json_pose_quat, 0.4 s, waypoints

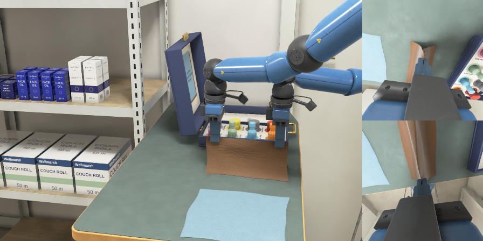R 367 -79 106, 0 0 -100, 0 -100 0, 3. L 572 -85 107, 0 0 -100, 0 -100 0, 3. Base. Camera 355 1296 661, 22 -92 -33, -97 -23 -2
{"right": {"position": [0.367, -0.079, 0.106], "rotation": [0.001, -1.000, 0.002, -0.002], "gripper": 0.003}, "left": {"position": [0.572, -0.085, 0.107], "rotation": [0.000, 1.000, -0.001, -0.002], "gripper": 0.003}, "base": [0.000, 0.000, 0.000]}

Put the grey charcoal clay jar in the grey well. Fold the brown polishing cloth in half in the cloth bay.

{"right": {"position": [0.359, -0.055, 0.185], "rotation": [0.050, -0.996, 0.004, -0.071], "gripper": 0.005}, "left": {"position": [0.564, -0.056, 0.185], "rotation": [-0.002, 1.000, 0.002, 0.026], "gripper": 0.005}}
